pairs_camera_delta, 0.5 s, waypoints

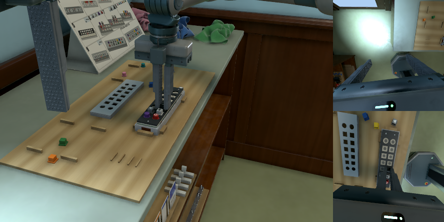R -9 -21 850, -1 87 50, 94 18 -29, 12. L -135 22 311, -1 87 50, 19 -49 85, 128. Base. Camera 459, 1 -87 -50

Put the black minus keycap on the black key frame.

R: position x=+0 y=-1 z=-3 rotation rx=+0.1 ry=+0.1 rz=-0.1 grip=-5 | L: position x=-1 y=+0 z=+0 | base forward=+0 left=+0 turn_left=+0.0
